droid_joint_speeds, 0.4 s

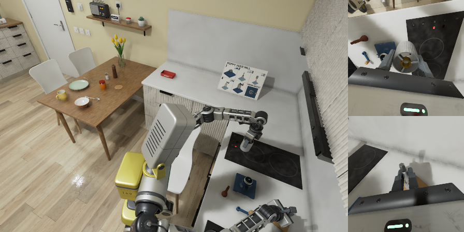R joints 69 2 -57 45 -148 36 24, 749 2 115, 82 32 -47, 36 -93 0, 13. L joints 108 40 -90 59 -84 106 162, 546 324 240, 0 0 -100, 61 79 0, 57. Torso joints 440. Base. Camera 143 -414 1058, -6 74 -68, 99 13 6

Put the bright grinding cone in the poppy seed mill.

[-0.13, 0.29, -0.02, 1.02, 0.04, 0.49, 0.10, 1.00, 0.00, 0.00, 0.00, 0.00, 0.00, 0.00, 0.00, 0.57, 0.000, 0.000, 0.000, 0.000]
